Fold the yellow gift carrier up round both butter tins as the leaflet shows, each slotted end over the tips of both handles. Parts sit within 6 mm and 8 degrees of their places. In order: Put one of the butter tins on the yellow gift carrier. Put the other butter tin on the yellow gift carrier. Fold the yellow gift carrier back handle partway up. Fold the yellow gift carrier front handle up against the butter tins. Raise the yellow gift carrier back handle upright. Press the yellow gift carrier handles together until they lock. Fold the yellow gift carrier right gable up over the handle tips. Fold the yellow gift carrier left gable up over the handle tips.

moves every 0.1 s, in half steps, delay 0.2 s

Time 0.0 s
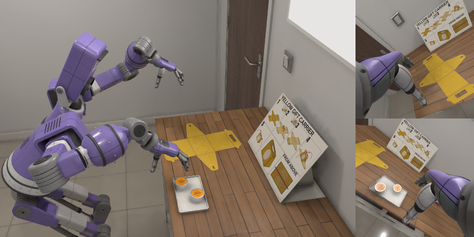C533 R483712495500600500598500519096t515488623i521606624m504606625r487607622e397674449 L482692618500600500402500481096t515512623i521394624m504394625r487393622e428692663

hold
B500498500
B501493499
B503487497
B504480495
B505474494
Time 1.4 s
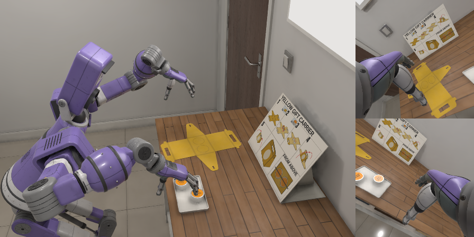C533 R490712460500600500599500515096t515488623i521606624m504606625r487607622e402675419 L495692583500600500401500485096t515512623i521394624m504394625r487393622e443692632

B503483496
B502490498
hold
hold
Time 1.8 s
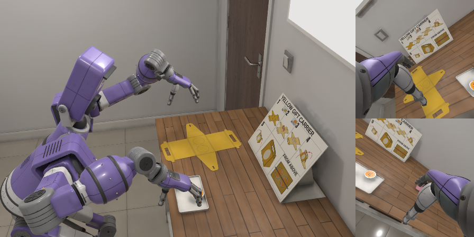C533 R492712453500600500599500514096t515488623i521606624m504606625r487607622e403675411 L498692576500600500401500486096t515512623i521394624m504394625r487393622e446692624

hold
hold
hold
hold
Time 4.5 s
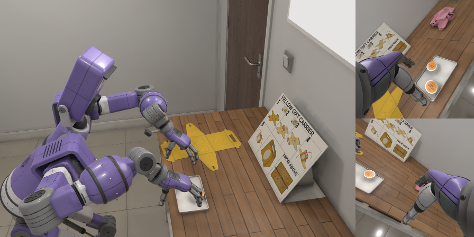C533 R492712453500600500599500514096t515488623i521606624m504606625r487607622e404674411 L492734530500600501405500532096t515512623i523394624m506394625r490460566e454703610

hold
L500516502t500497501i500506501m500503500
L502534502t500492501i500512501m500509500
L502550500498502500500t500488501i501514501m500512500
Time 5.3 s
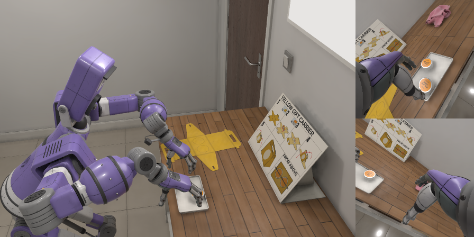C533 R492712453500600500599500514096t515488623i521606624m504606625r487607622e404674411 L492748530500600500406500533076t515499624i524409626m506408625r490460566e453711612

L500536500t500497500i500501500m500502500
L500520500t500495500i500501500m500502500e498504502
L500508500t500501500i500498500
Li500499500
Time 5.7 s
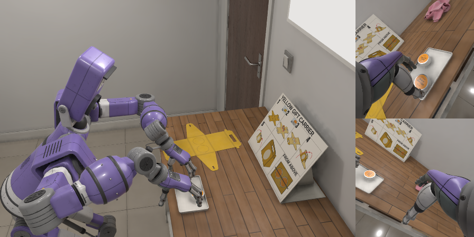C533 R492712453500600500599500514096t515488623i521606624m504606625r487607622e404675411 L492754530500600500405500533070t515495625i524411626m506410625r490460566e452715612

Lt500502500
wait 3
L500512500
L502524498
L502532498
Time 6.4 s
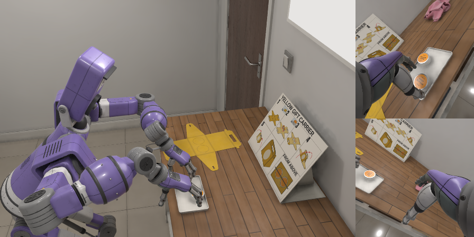C533 R492712453500600500599500514096t515488623i521606624m504606625r487607622e404675411 L492755530500600500406500533072t515497625i524410626m506410625r490460566e452715612

L502532500
L500528500
L500524500
L500514500
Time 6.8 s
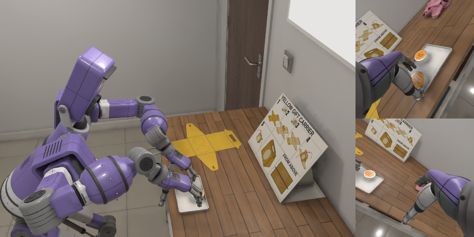C533 R492712453500600500599500514096t515488623i521606624m504606625r487607622e404675411 L492761529500600500406500533072t515497625i524410626m506410625r490460566e451718612

hold
hold
Lt500498500i500502500m500503500
Lt500493500i500508500m500508500
Lt500489500i500511500m500512500
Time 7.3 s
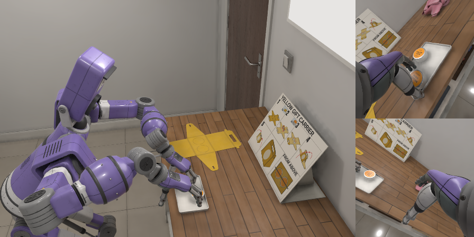C533 R492712453500600500599500514096t515488623i521606624m504606625r487607622e404675411 L492763530500600500406500533071t515496625i524410626m506410625r490460566e451719612

Lt500489500i500511500m500512500
Lt500491500i500505500m500505500
Lt500502500i500501500m500501500
Lt500496499i500502499m500502499
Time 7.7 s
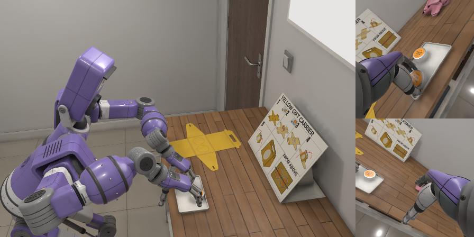C533 R492712453500600500599500514096t515488623i521606624m504606625r487607622e404675411 L492763530500600500406500533051t515487625i524421626m506421626r490460566e451719612

Lt500490498i499505499m500506498r500500497
Lt501486498i499506499m500507498
Lr500500497
Lt501485499i499508500m500509499r500500497
hold
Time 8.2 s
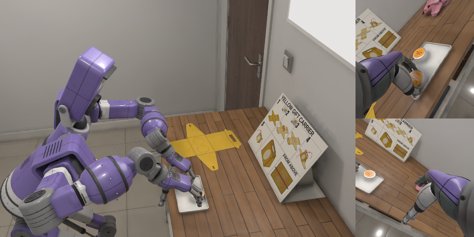C533 R492712453500600500599500514096t515488623i521606624m504606625r487607622e404675411 L492763530500600500405500533049t515486624i524422625m506422625r490459563e451719612

Lr500500497
L500496500t500485498m500508498r500499497
L500482500
L500464500
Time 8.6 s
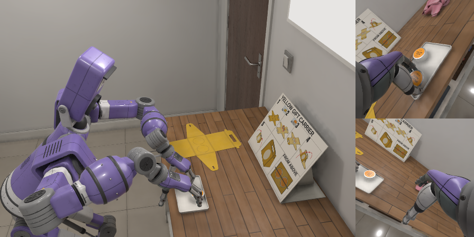C533 R492712453500600500599500514096t515488623i521606624m504606625r487607622e404675411 L492763530500600500405500533049t515487625i524423626m506423626r490459560e451719612

L500446500i500507499r500499498
L501440506e505464505
L508446525500496500500e499464515
L512460546500492500500e489474531
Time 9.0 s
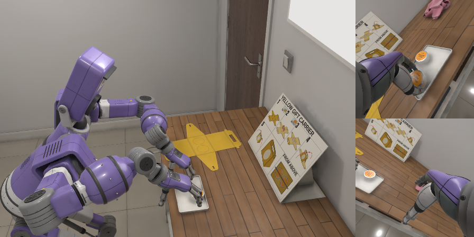C533 R492712453500600500599500514096t515488623i521606624m504606625r487607622e404675411 L492753530500600500406500533049t515487625i524423626m506423625r490458557e452714612

L521480573500486500500e476486548
L525492593500482500500
L529498600500480502500
L529500604500480502500
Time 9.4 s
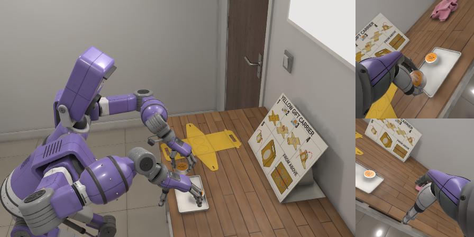C533 R492712453500600500599500514096t515488623i521606624m504606625r487607622e404674411 L496748541500600500403500526049t515487625i524423626m506423625r490458556e448711621

L530500606500480500500
L529500604500482500500e456492553
L529500604502482500500
L530498606502480500500
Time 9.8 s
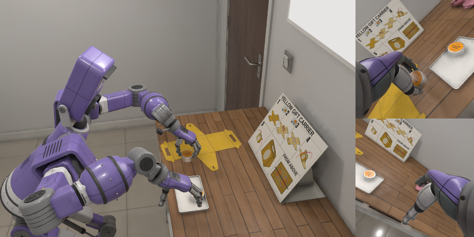C533 R492712453500600500599500514096t515488623i521606624m504606625r487607622e404674411 L502748565500600499401500510049t515487625i524423626m506423625r490458556e439710633

L529498604500480500500
L529500602500480500500
L529500604500480500500e467494528
L529500602502480500500e472494523
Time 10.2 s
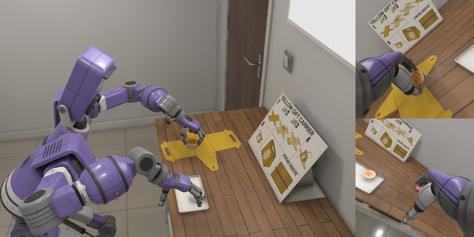C533 R492712453500600500599500514096t515488623i521606624m504606625r487607622e404674411 L508747584500600499400500498049t515487625i524423626m506423625r490458556e431710640

L527506594502482500500e477496517
L522514581500484500500e484500512
L514532554500490500500
L509546531
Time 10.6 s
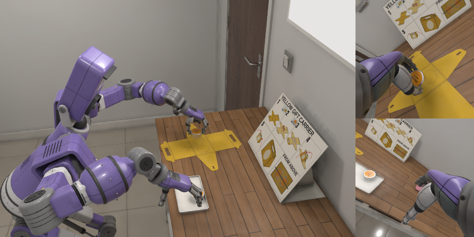C533 R492712453500600500599500514096t515488623i521606624m504606625r487607622e404674411 L514749606499600499401499484049t515487625i524423626m506423625r490458556e427709644

L504550509502498498500
L500544502t502485498i499507499r500499499
L498528498
L500510500
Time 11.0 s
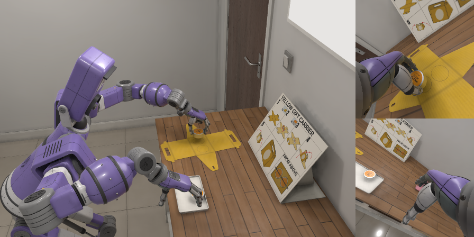C533 R492712453500600500599500514096t515488623i521606624m504606625r487607622e404675411 L515757610500600500402500481049t515487625i524423626m506423625r490458556e425713644

hold
L500500500
hold
hold
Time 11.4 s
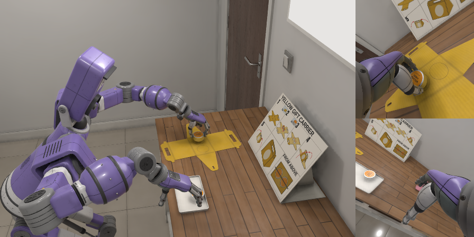C533 R492712453500600500599500514096t515488623i521606624m504606625r487607622e404675411 L515760610500600500402500481049t516487625i524423626m506423625r490457555e425713644

hold
L500506500
L502512500
L502516500
L502514500
L500512500t500484498
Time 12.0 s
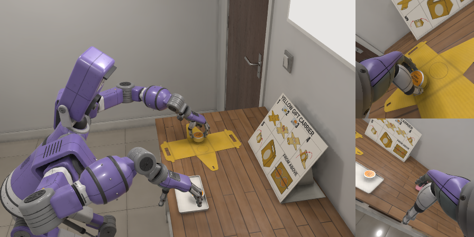C533 R492712453500600500599500514096t515488623i521606624m504606625r487607622e404675411 L515761610500600500402500481049t516487625i524423626m506423625r490457555e425714644

L500510500t500488499i499505499m500506499
Lt500496500i500502500m500502500
L500504500t500501500i500499500m500499500
Lt500501500i500499500m500499500
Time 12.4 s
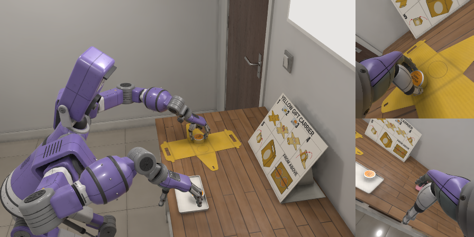C533 R492712453500600500599500514096t515488623i521606624m504606625r487607622e404674411 L516763610500600500402500481049t516487625i524423626m506423626r490457555e425715644

Lt500502500i500498500m500498500
Lt500502500i500497500m500498500
Lt500505500i500493500m500494500r500501502
Lt500507500i500491500m500491500r500501505
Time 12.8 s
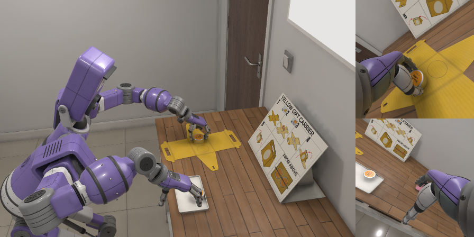C533 R492712453500600500599500514096t515488623i521606624m504606625r487607622e404675411 L516764610500600500402500481054t516489625i524421626m506420626r490457555e425715643

Lt500504500r500501506
Lr500501505
Lt499500500r500501505
Lr500501504
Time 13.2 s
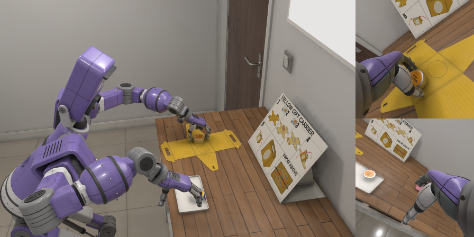C533 R492712453500600500599500514096t515488623i521606624m504606625r487607622e404675411 L516764610500600500402500481068t516495625i524412626m506412626r490458561e425715643

Lr500501503
hold
hold
L500492500
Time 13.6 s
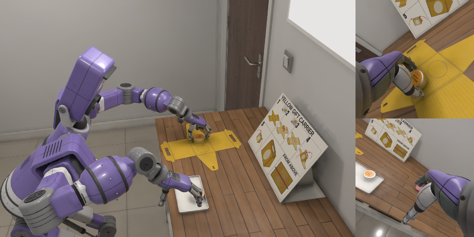C533 R492712453500600500599500514096t515488623i521606624m504606625r487607622e404675411 L516764610500600500402500481068t515495625i524412626m506412626r490460565e425715643

L500482500t500502500i500498500m500498500
L500470500
L500460500
L499450494498502500500e506474501
L498446484498504500500
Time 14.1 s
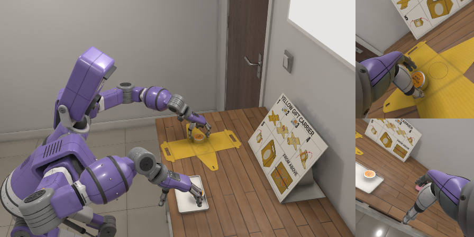C533 R492712453500600500599500514096t515488623i521606624m504606625r487607622e404675411 L516758610500600500402500481072t515497625i524410626m506410626r490460566e426713644

L497456460500508500500
L495470433500514502500
L494478409500518502500
L494486399500520500500
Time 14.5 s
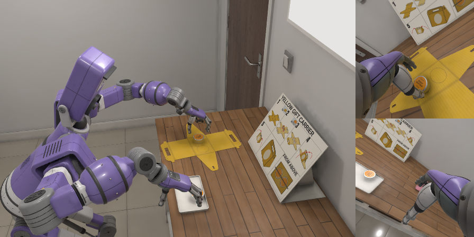C533 R492712453500600500599500514096t515488623i521606624m504606625r487607622e404674411 L515749603500600500401500487072t515497625i524410626m506410626r490460566e428710642

L492490393500522500500e540496467
L494490391500522500500e543494462
L492490391500522500500e544496457
L492492391500522500500e543498454
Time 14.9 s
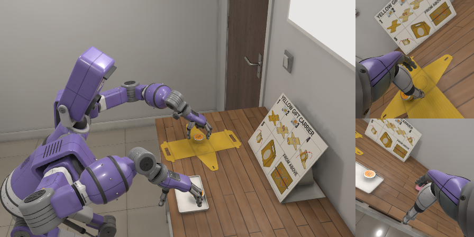C533 R492712453500600500599500514096t515488623i521606624m504606625r487607622e404674411 L513746581500600500400500502072t515497625i524410626m506410626r490460566e436709636

L492490393500522500500e542498450
L494490391500522500500e543494445
L492490391498522500500
L492490393498522500500
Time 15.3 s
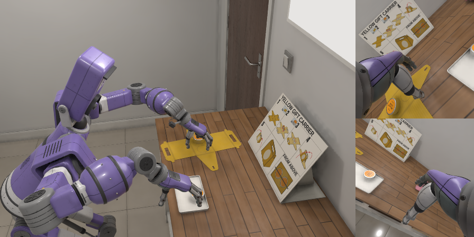C533 R492712453500600500599500514096t515488623i521606624m504606625r487607622e404674411 L512745559500600500402500517072t515497625i524410626m506410626r490460566e446708625

L492490393500522500500
L492490393500522500500
L492490393500522498500e530490432
L492490393498522498500e527488428
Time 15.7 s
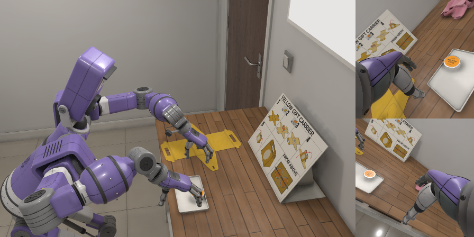C533 R492712453500600500599500514096t515488623i521606624m504606625r487607622e404674412 L510743539499600500405499531072t515497625i524410626m506410626r490460566e453708611

L493498403500520500500
L493508413500518500500
L497530439500512498500
L498548466498506498500
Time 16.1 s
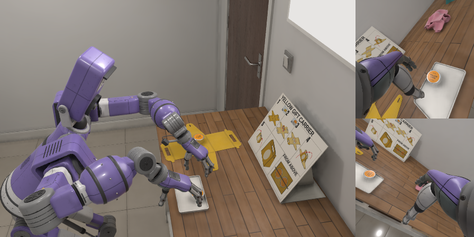C533 R492712453500600500599500514096t515488623i521606624m504606625r487607622e404674411 L509742518499600500411499545072t515497625i524410626m506410626r490460566e458706596

L499556488498502500500
L499552496
L500532500
hold
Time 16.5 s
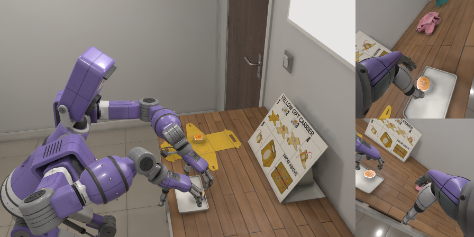C533 R492712453500600500599500514096t515488623i521606624m504606625r487607622e404675411 L508751511499600500413500549072t515497625i524410626m506410626r490460566e458712593

hold
hold
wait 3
L500512500
L500524498e498506500
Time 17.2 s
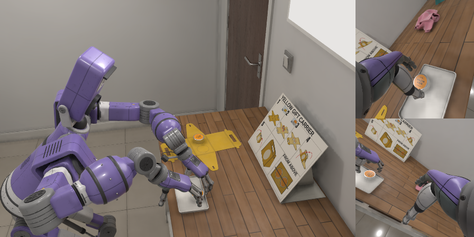C533 R492712453500600500599500514096t515488623i521606624m504606625r487607622e404675411 L508754511500600500413500549072t515497625i524410626m506410626r490460566e458713593

L500532498
L502532500
L500530500
L500524500
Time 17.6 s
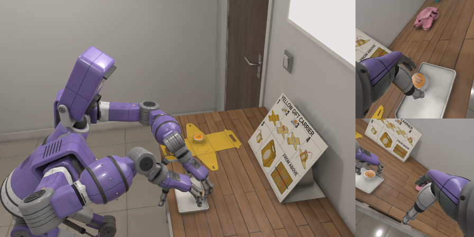C533 R492712453500600500599500514096t515488623i521606624m504606625r487607622e404674411 L508760511500600500413500549072t515497625i524410626m506410626r490460566e458716593

L500514500
L500506500
hold
Lt500499500i499501500m500503500
